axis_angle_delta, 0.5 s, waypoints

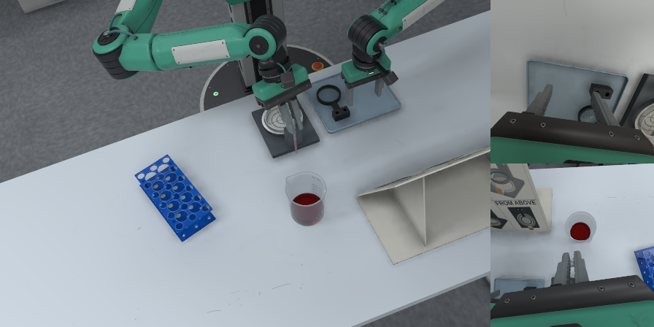R 711 -85 974, 43 11 -90, 27 -96 1, 8. L 549 139 808, 0 0 -100, 10 -100 0, 68. Camera 1474 -258 1962, -58 4 -82, 24 96 -12

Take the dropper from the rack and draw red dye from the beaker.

right position: -12.0 1.0 -0.5; rotation: 0.06 0.00 1.00 3.9; gripper: 0.9
left position: 0.0 0.0 0.0; rotation: 0.93 -0.37 -0.08 0.1
